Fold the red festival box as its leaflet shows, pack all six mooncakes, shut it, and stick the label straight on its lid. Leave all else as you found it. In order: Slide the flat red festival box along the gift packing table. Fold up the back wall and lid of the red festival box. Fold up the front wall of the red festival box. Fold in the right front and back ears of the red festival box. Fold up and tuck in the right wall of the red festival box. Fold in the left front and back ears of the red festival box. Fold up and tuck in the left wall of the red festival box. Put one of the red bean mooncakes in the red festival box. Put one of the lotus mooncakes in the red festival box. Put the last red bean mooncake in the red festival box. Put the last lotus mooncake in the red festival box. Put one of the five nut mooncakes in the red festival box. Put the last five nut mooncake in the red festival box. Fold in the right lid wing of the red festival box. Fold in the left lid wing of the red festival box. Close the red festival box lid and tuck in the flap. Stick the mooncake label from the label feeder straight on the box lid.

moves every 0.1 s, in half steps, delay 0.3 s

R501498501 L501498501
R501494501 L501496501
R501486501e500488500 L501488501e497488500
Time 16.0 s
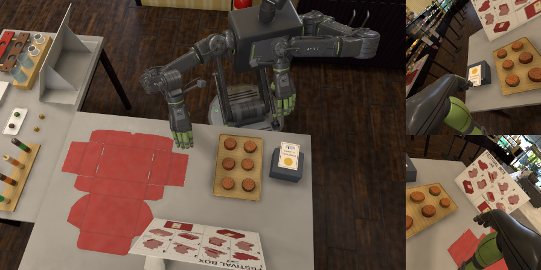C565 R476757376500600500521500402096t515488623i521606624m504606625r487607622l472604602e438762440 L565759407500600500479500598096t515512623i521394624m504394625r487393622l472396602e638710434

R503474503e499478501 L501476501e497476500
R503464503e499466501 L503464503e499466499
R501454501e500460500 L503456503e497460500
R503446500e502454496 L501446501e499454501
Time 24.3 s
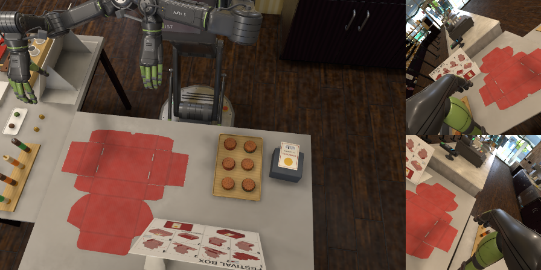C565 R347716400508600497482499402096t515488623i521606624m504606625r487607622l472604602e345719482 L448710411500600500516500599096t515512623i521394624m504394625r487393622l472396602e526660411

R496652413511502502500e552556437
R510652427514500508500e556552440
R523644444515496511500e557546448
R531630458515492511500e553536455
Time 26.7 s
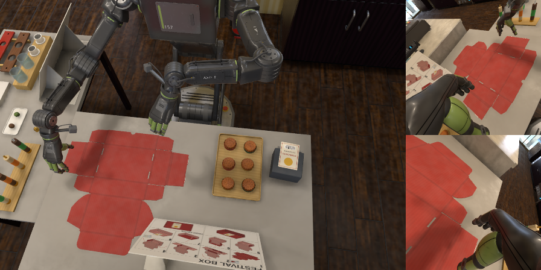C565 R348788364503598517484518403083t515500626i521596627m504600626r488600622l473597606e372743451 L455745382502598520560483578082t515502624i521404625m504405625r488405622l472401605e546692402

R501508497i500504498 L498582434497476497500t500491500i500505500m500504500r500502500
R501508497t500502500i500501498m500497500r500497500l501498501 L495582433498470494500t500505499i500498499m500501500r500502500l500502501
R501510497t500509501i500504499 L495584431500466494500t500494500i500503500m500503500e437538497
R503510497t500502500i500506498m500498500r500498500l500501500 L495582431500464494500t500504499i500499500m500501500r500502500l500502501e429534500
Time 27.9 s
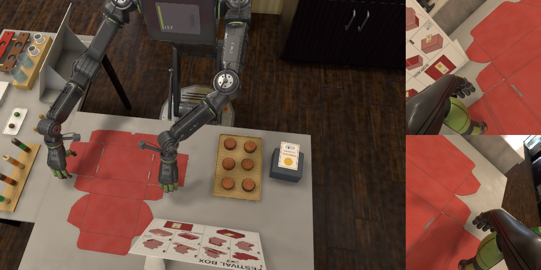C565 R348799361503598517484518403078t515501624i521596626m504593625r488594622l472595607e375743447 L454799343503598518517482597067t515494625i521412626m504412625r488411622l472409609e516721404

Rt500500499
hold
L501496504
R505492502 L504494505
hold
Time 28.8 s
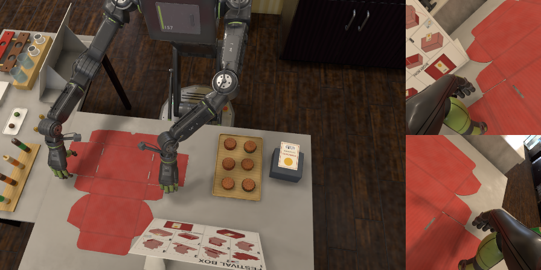C565 R348799361503598517484518403077t515501624i520593625m504593625r488594622l472595607e375743447 L454799343503599517515483597067t515494625i521412626m504412625r488411622l472409609e515722404

Le493510505
Le494520507
Le495526509
L503498501e494528511
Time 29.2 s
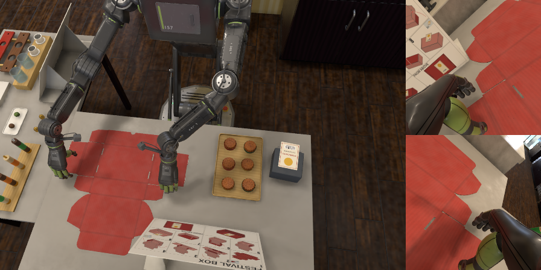C565 R348799361503598517484518403077t515501624i520593625m504593625r488594622l472595607e375743447 L453799343503599517515483597067t515494625i521412626m504412625r488411622l472409609e515723404

Le493520509
hold
L501496504
hold
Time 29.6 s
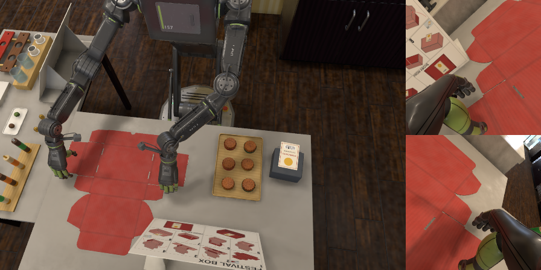C565 R348799361503598517484518403077t515501624i520593625m504593625r488594622l472595607e375743447 L454799343503598517515483597067t515494625i521412626m504412625r488411622l472409609e515727406

hold
R501512504 L503512503
R502528506 L503526503
R504534505 L503534503501500502500
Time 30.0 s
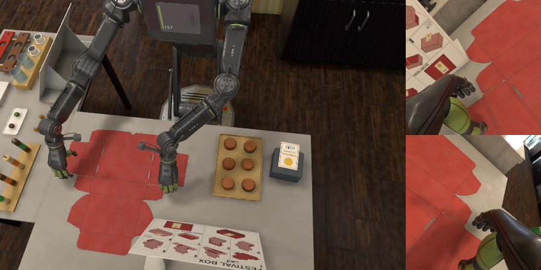C565 R348799361503598517484518403077t515501624i520593625m504593625r488594622l472595607e375743447 L453799343503598517515483597067t515494625i521412626m504412625r488411622l472409609e515728406

R503530503 L504528500
R502520506 L503516503
R503518507i501502500 L503508503
Ri501502500m500503500
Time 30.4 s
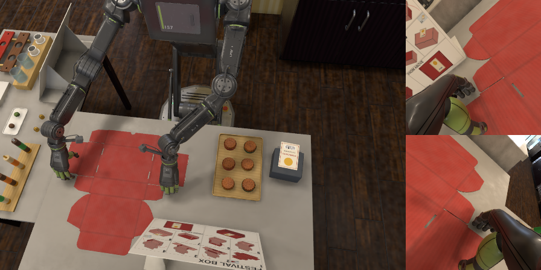C565 R348804361503599516484517403075t515501624i520592625m504591625r488594622l472595607e376744447 L454805343502598518515482597067t515494625i521412626m504412625r488411622l472409609e513730408

hold
R504516509i501503500m500504501 L502506506
R501512523i501504500m500504501 L499506520i500499499m500499500
R496506540i501505500 L497504536
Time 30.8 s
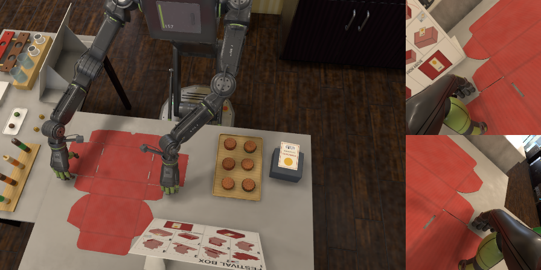C565 R348804360503599514484515402075t515501624i521591625m504591625r488594622l472595607e377743446 L454805343502599516516484597067t515494625i521412626m504413625r488411622l472409609e512731408

R495504553m499502501 L496502549
R495500560506500500500i499499500m499498501 L498500555m500500501
R497500563m499497501 L500500560i501501501
R498498567i499497500m499496501 L501500564m500501501
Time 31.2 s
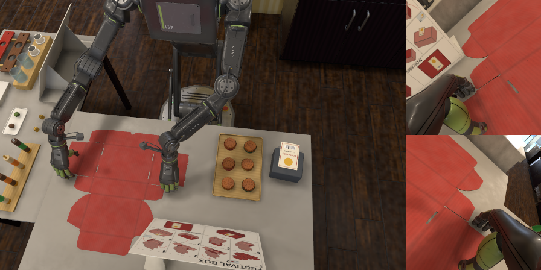C565 R348804364502599515485515402080t515501624i522595625m505597625r488594622l472595607e375746450 L453805347502599516515484597068t515494625i521411625m504411625r488411622l472409609e515732408

R501498568m499496500 L504502569e528506500
R502500572i500498500 L503502574i500501500m500502500
R502500572i500498500m500497500 L503502574
R501498575m501498500 L503504574504500499500m500502500
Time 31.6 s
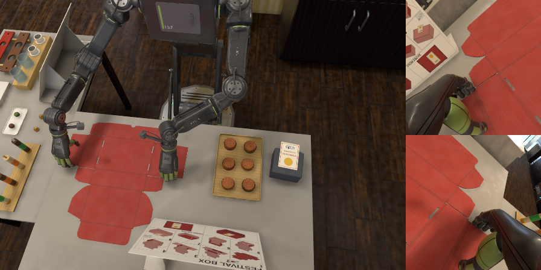C565 R347803377502599516485516402078t515501624i521594625m503595626r488594622l472595607e370752463 L452805359502599516515484597068t515494625i521411625m504410625r488411622l472409609e523734408

R501498573 L503504574
R502500572 L504504576
R502500572i501500500 L506504575e513510506
R502500572 L505504573
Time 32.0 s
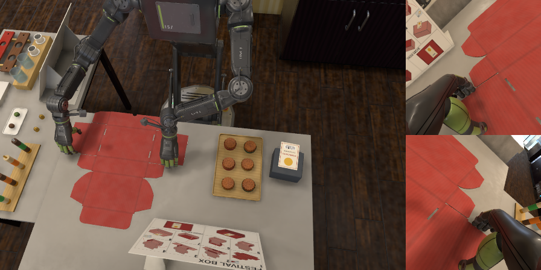C565 R347803392502599516485517403076t515501624i521592625m504592625r488594622l472595607e366755479 L452805373502599516515484597067t515494625i521412625m504412625r488411622l472409609e529736409

R502500570i500501500m500501500 L503504574i499500500
R502496566 L504500569
R505482541502498499500 L505484539503500501500
R513468512 L503466503502496506500
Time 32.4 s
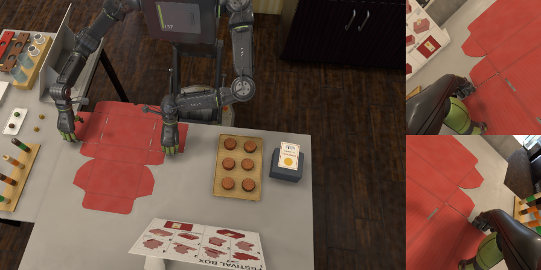C565 R347803406502599516485516403076t515501624i522592625m504592625r488594622l472595607e364755494 L452805388502599516515484598067t515494625i521412625m504412625r488411622l472409609e532739410

R541470506497494499500 L506462472505490519500i501500500
R569482516496490500500 L508468456507484534500m500499500e549492500
R587492526494490500500 L511474453508480542500
R593496528492488501500 L511474451507478545500
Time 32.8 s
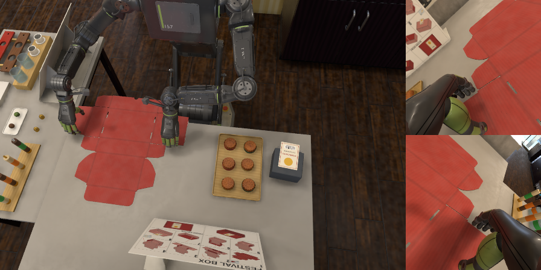C565 R348799413502599516486516402077t515501624i521593625m504593625r488594622l472595607e362753503 L452800393498599517514483598067t515494625i520412625m504413625r488411622l472409609e533740411

R593500528491488499500 L508476450505478545500
R593500528493488498500 L506480448505478545500
R593500528493488498500 L501486448507476545500
R593500528494488500500 L495492448507474545500
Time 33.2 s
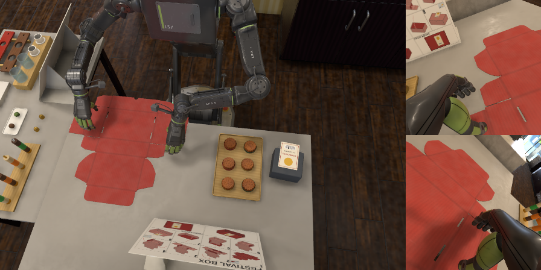C565 R367798418501599511494511401077t515501624i521593625m504593625r488594622l472595607e365755511 L453795383466592520505481598067t515494625i521412625m504412625r488411622l472409609e545740413

R593500528494488500500 L488498449506474543500e502526521
R593498528491486499500 L481502452506472543500e488530520
R593500528491486499500 L475504452506470543500
R588500528494488500500 L474508454506472538500
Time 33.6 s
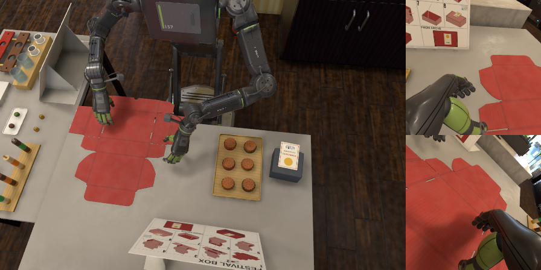C565 R386799423500600506503506400077t515501624i521593625m504593625r488594622l472595607e372758518 L451792371435575515494476597067t515494625i521412625m504412625r488411622l472409609e551745418

R556498517496494500500 L485504472505482524500
hold
hold
hold
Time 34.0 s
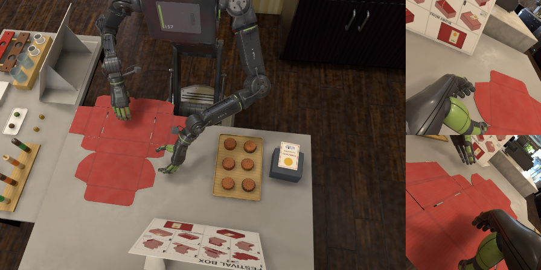C565 R405799429500600500512500401077t515501624i521593625m504593625r488594622l472595607e380762524 L445793360415553503483468593067t515494625i521412625m504412625r488411622l472409609e547752422

hold
hold
hold
R501500502 L501498502
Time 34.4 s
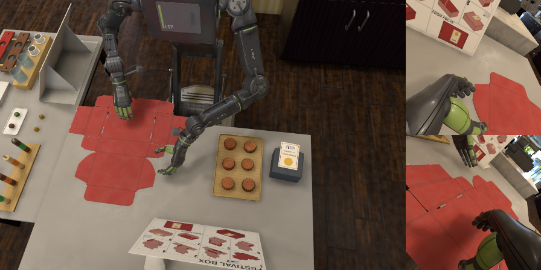C565 R406799429500600500512500401077t515501624i521593625m504593625r488594622l472595607e381762525 L445793360414552502482467593067t515494625i521412625m504412625r488411622l472409609e546753423

hold
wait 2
R503514497 L501500497
R504530494496500500500 L500500494498500501500
R504526499486500501500 L500498494
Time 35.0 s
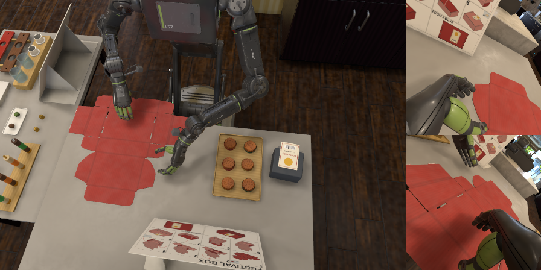C565 R406799429500600500512500401077t515501624i521593625m504593625r488594622l472595607e381762525 L445793360414552502482467593067t515494625i521412625m504412625r488411622l472409609e546753423

R503512507476500505500
R504506511472500505500
R504504511472500505500
R503506512472500505500
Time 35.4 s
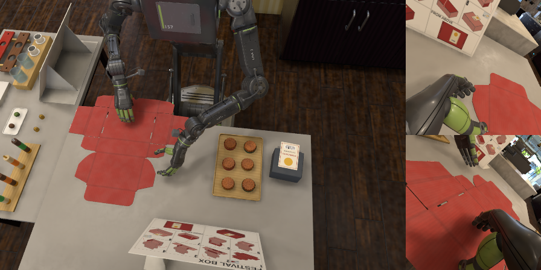C565 R406804428499600493512493401077t515501624i521593625m504593625r488594622l472595607e383763527 L444794358414551502482468593067t515494625i521412625m504412625r488411622l472409609e545753422

R502506510472500505500
R502508510472502505500
R502506510474502504500t500499501 L494498502500504500500
R501504508484500502500 L470500505501514504500
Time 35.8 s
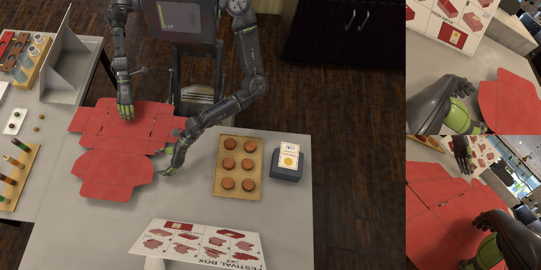C565 R406805429496596472513473405076t515501624i521593625m504593625r488594622l472595607e390760538 L445793359414551502482468593067t515494625i521412625m504412625r488411622l472409609e545753422

L447500508502526510500
Rt501499500 L440500506503528512500
L444498505502526510500
R501498497504500500500 L457496504500520506500
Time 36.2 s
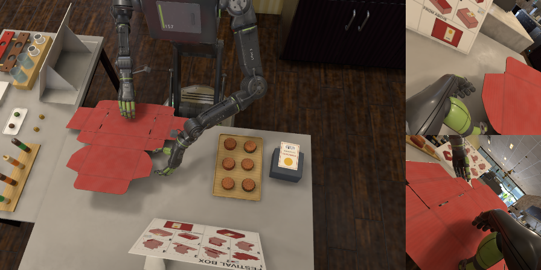C565 R407806430494591459514460410077t515501625i521593625m504593625r488594622l472595607e396757545 L440794360414550508490467594067t515494625i521412625m504412625r488411622l472409609e543752421

R500496496514500499500 L478490500500512500500
R502494493525500497500 L491488499502506495500
R501492491526500496500 L494486500504502494500
R501490491526500496500 L494488500504502494500
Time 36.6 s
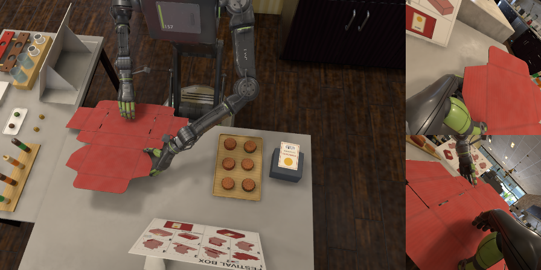C565 R406806430494592461513462408078t516500625i521593625m504593625r488594622l472595607e396757545 L429793361413544524508466594067t515494625i521412625m504412625r488411622l472409609e535744414

R502492493528500495500t499501499 L496486500504502494500
R502492493528500495500 L496488500503502492500
R502494493528500495500 L494488500502504493500
R500500496524500495500 L493484503500504496500
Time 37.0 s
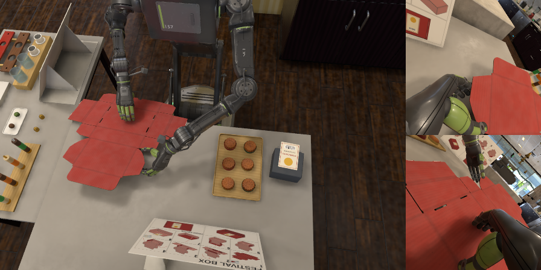C565 R406805428497598480512481403077t516500625i521593625m504593625r488594622l472595607e389760537 L428791361416547527509463592067t515494625i521412625m504412625r488411622l472409609e532741412

R501510497518498497500 L490482508499502498500
R500516500513498499500 L491482510497500499500
Rm501503501
Rm501503502
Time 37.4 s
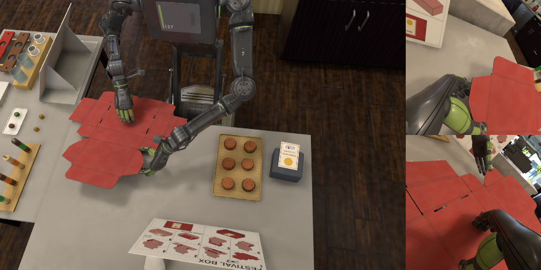C565 R406804427500600498512498401076t515501624i521593625m504591624r488594622l472595607e383763526 L426789361419550529509461592067t515494625i521412625m504412625r488411622l472409609e531739410

Rm501503502
Rm501504502
R502516506 Li501502501
R502520506
R502524506506500498500m501505502
